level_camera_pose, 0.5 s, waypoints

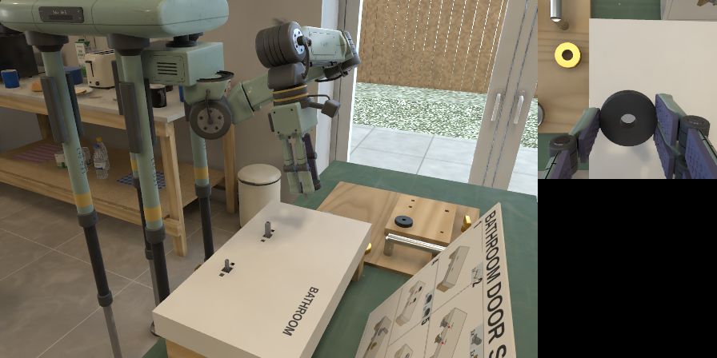R 71 323 695, 21 97 -16, -46 -5 -89, 47. Base. Camera 529, 0 42 91, 100 1 0
R518581424521597484454495411047 B500500500

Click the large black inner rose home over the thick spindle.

R499585411501600500455500411035
